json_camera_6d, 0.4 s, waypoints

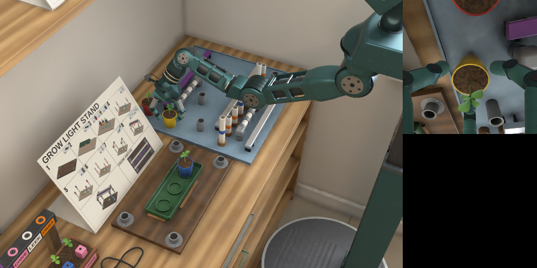R -116 -75 1842, 0 70 71, 92 -27 27, 62, tips 0 -39 153, 34 20 153, -34 20 153. Base. Camera 1327, 0 -70 -71
{"arm": {"position": [-0.116, -0.075, 1.842], "rotation": [-0.384, -0.655, 0.651, 0.923, -0.275, 0.268], "gripper": 0.062, "thumb": [0.000, -0.039, 0.153], "index": [0.034, 0.020, 0.153], "middle": [-0.034, 0.020, 0.153]}, "base": [0.000, 0.000, 0.000]}

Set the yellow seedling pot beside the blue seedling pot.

{"arm": {"position": [-0.116, -0.067, 1.850], "rotation": [-0.384, -0.656, 0.650, 0.923, -0.275, 0.269], "gripper": 0.061, "thumb": [0.000, -0.040, 0.153], "index": [0.034, 0.019, 0.153], "middle": [-0.033, 0.020, 0.153]}, "base": [0.000, 0.000, 0.000]}
